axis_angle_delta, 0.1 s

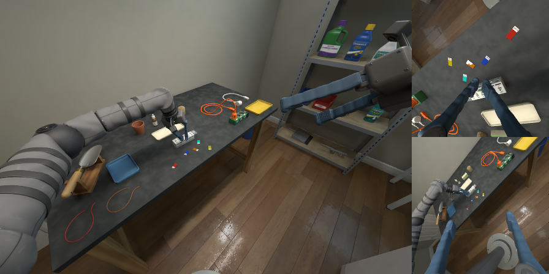R 420 -213 1255, 47 49 -73, 27 -87 -41, 124. L 673 155 937, 17 -22 -96, -9 97 -23, 8. Camera 104 5 1435, 76 5 -65, 6 -100 0

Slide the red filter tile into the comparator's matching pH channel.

right position: 0.0 0.0 0.0
left position: -5.2 1.0 -1.4; rotation: 0.47 0.25 -0.84 11.3; gripper: 0.9
